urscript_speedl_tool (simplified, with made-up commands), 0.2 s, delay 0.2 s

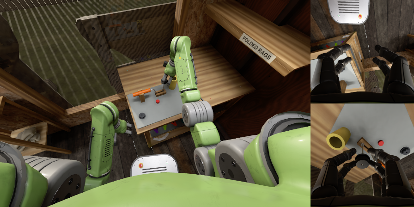R 78 575 497, -14 99 7, -41 0 -91, 26, tips 18 -21 147, 18 21 147, -18 23 147, -18 -23 147. L -182 638 175, 0 100 0, -100 0 -10, 58, tips 18 37 147, 18 -37 147, -18 -37 147, -18 37 147. Base. Camera 1515, 0 87 49, 100 0 0

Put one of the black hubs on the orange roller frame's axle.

right: speedl(in_tool([0.027, 0.002, 0.169, 0.01, -0.07, -0.01]), a=5)
right: rq_move(201)
right: set_thumb([0.000, 0.000, 0.000])
right: set_index([0.000, 0.000, 0.000])
right: set_middle([0.000, -0.005, -0.003])
right: set_ring([0.000, 0.005, 0.000])
left: speedl(in_tool([0.000, 0.000, 0.000, 0.00, 0.00, 0.00]), a=5)
left: rq_move(138)
left: set_thumb([0.000, 0.000, 0.000])
left: set_index([0.000, 0.000, 0.000])
left: set_middle([0.000, 0.000, 0.000])
left: set_ring([0.000, 0.000, 0.000])
set_base([0.000, 0.000, 0.00])
